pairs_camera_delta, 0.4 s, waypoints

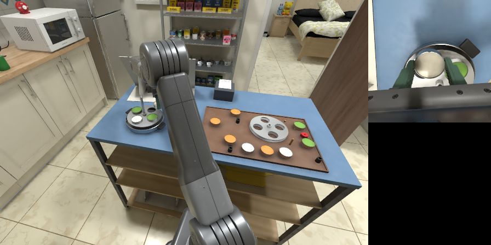R -135 -100 901, 1 75 66, 21 64 -74, 52. Base. Camera 616, 0 -75 -66

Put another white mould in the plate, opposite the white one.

position x=-45 y=+5 z=+20 rotation rx=+0.1 ry=-0.2 rz=+0.1 grip=-10 | base forward=+0 left=+0 turn_left=+0.0
